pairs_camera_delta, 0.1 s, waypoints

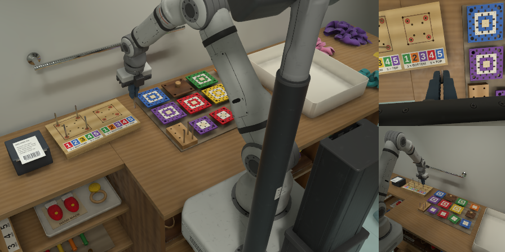R -199 -114 1416, -13 64 75, 83 -34 43, 5. Base. Camera 994, 2 -77 -64

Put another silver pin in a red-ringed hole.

position x=-77 y=-16 z=+28 rotation rx=-0.3 ry=+0.0 rz=+0.0 grip=-5 | base forward=+0 left=+0 turn_left=+0.0
